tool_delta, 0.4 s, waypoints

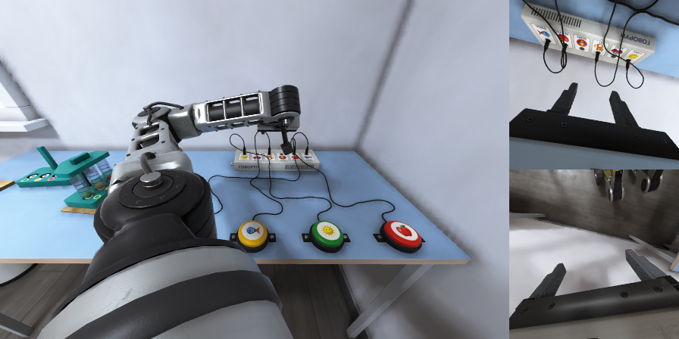R 409 130 -242, 0 100 0, -44 0 90, 110. L 64 198 544, 0 57 82, -100 0 0, 60. Base. Head 64 33. Camera 393, 0 54 84, 100 0 0

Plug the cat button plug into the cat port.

done
